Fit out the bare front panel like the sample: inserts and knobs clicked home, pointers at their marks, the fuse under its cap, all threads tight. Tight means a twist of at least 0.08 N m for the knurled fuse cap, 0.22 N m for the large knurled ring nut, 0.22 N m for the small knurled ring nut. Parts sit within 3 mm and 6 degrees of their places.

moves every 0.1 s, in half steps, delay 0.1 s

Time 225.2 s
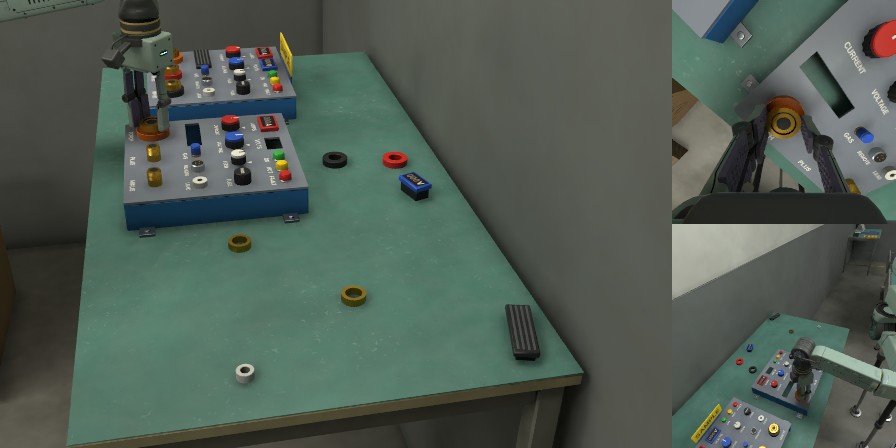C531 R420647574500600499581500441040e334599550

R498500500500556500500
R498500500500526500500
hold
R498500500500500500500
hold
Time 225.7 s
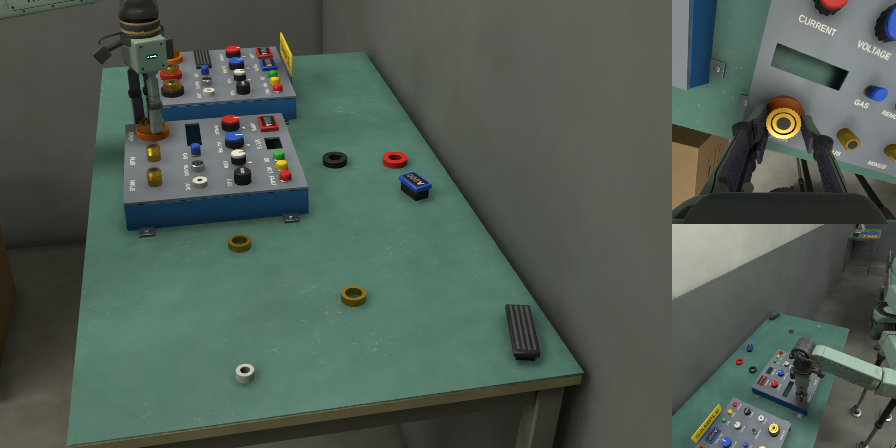C531 R420647574500600500550500413040e334599550

R498500500500500500510
R498500500500500500509
R500500500
hold
R502500500500484500500
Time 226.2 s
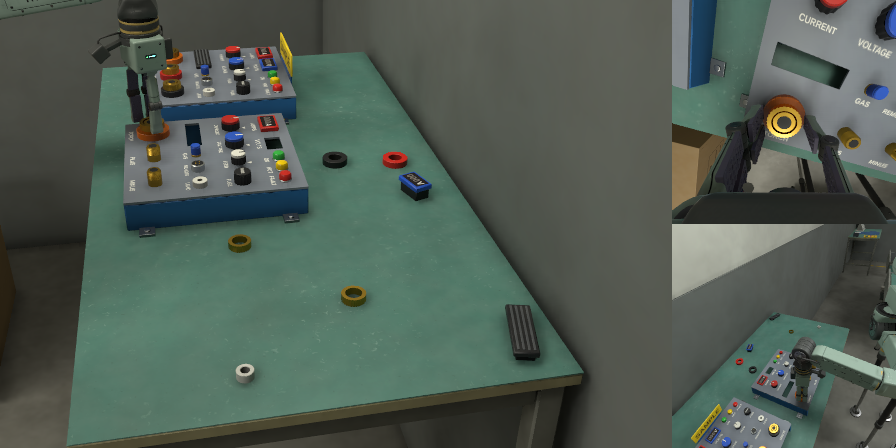C531 R420647574500600500549500413049e334599550

R500500500500456500500
R500500500500428500500
R500500500500408500500
R500500500500396500500
R500500500500394500500
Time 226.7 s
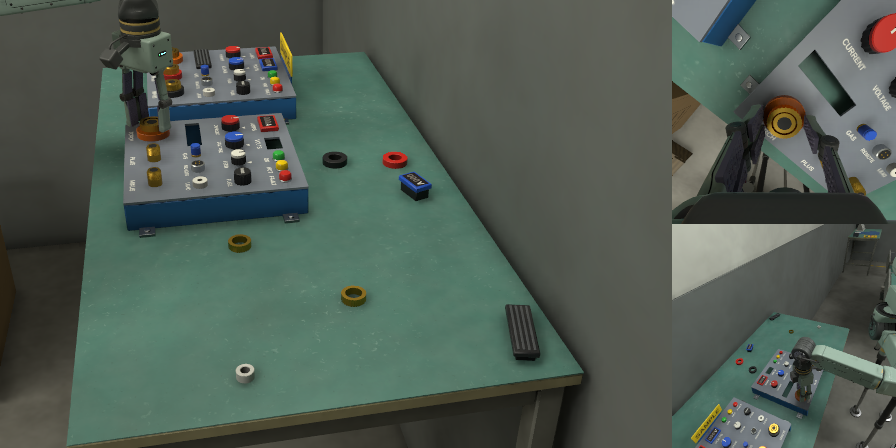C531 R420647574500600500589500454049e334596549

R500500500500392500500
R500498500500394500500
R500498500500392500500
R500500500500392500500
R500500500500394500500
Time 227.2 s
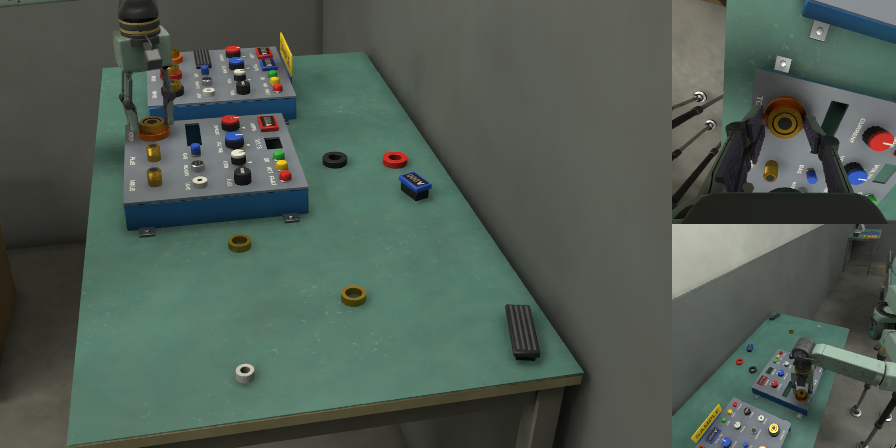C531 R420647574500600500582500558049e333590548

R500500500500394500500
R500500500500396500500
R500500500500392500500
R500500500500392500500
R500500500500394500500
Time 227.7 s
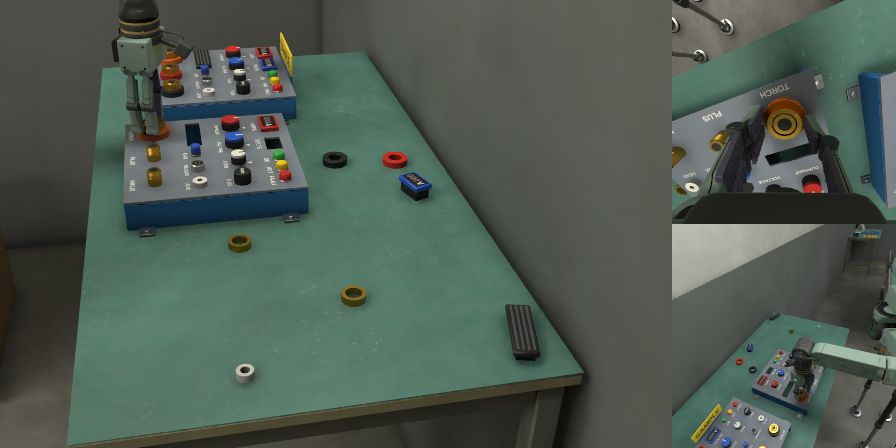C531 R420647574500600500507500600049e334585547

R498500502500394500500
R500500500500394500500e500494498
R500500500500392500500e500502500
R500500500500392500500
R500500500500392500500e500498500
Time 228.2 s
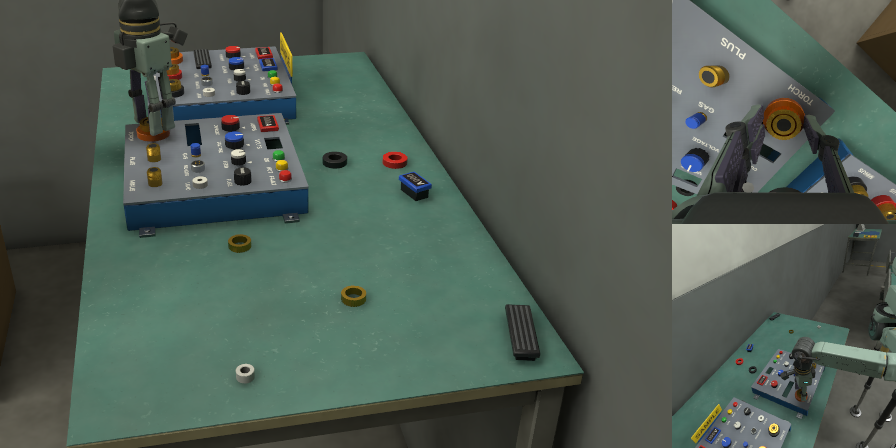C531 R420647574500600500421500561049e334581546

R500500500500394500500e500506502
R500500500500392500500
R500500500500394500500e500500500
R500498500500394500500e500508504
R500500500498394500500
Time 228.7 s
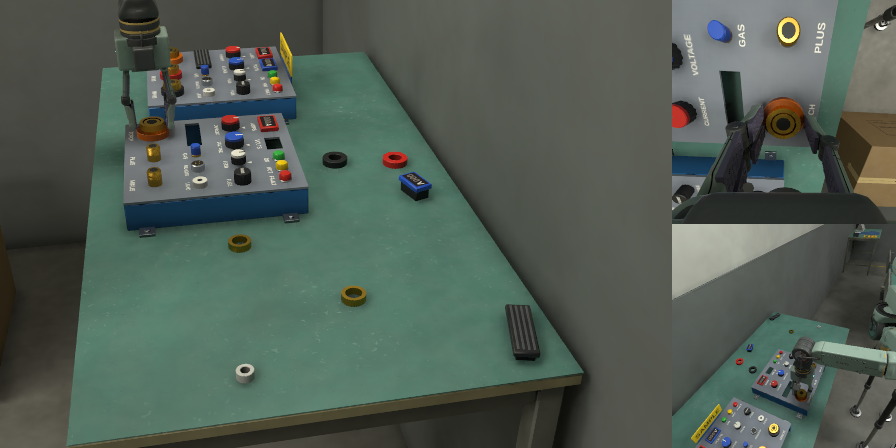C531 R420647574500600500405500468049e334579545

R500500500500392502500e500506502
R498500500500394502500
R500502500500404500500
R500500500500416500500e503480494
R500498498500444500500
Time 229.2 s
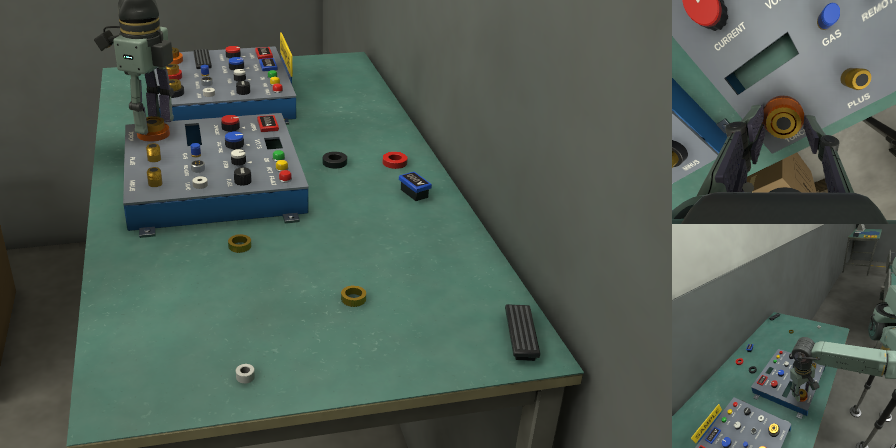C531 R420647574500600500477500403049e335578545

R500500500500476500500
hold
R500500500500500500500
R500500500500500500460
R500500500500500500460
R500500500500500500460
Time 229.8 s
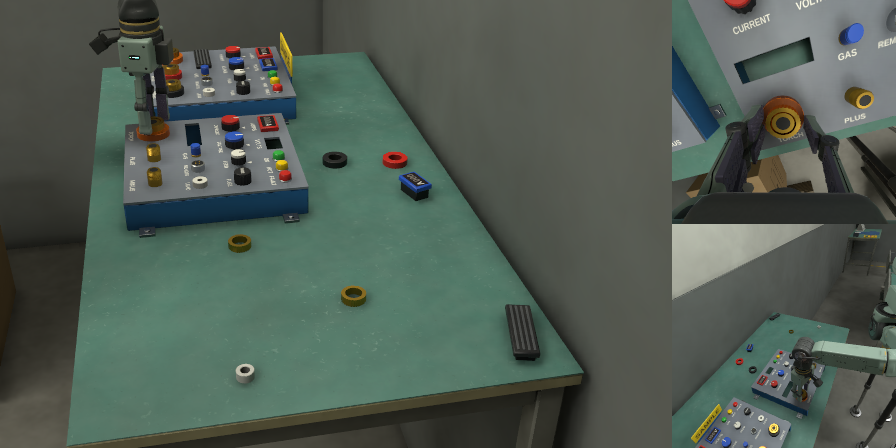C531 R420647574500600500488500401048e335577545

R500500500500500500460
R500500500500500500490
R500500500500500500490
R500500500500500500490
hold
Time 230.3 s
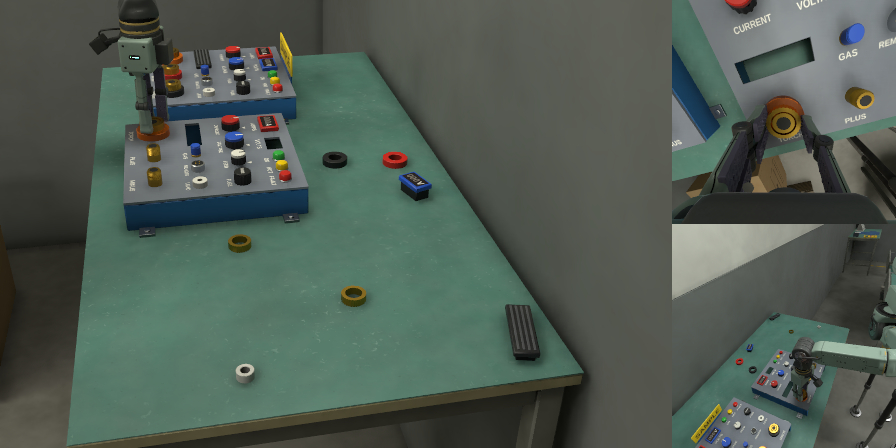C531 R420647574500600500488500401040e335577545

R500500500500516500500
R500500500500544500500
R500500500500572500500
R500500500500592500500
R500500500500602500500
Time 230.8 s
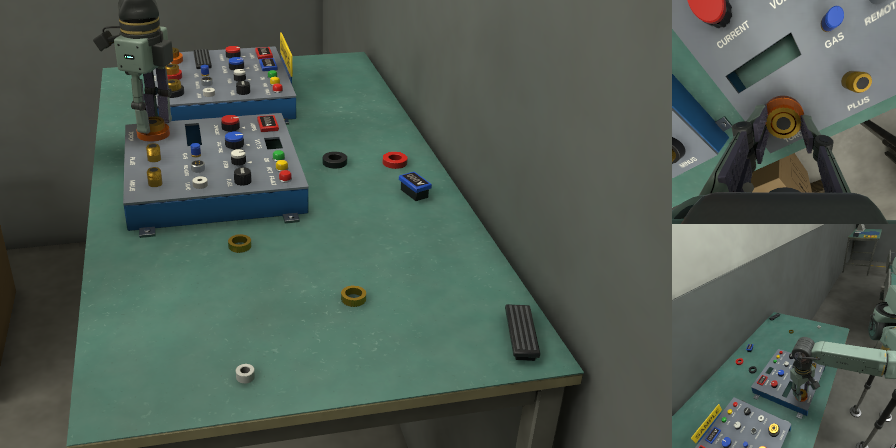C531 R420647574500600500452500412040e334580546

R500500498500608500500
R500500498500608500500e495532507
R500500498498606500500
R500500498498606500500
R498500498498608500500
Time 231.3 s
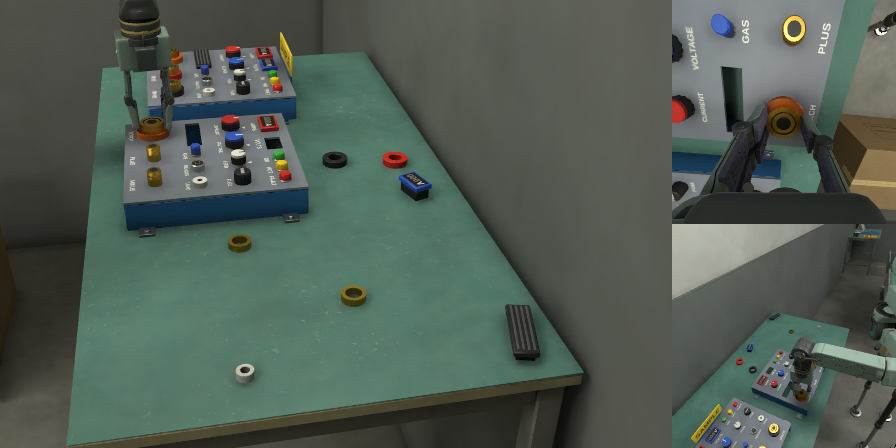C531 R420647574500600500400500490040e334588548

R498500498500608500500
R498500498500608500500
R498500498498608500500
R498500498498606500500
R498500498498606500500
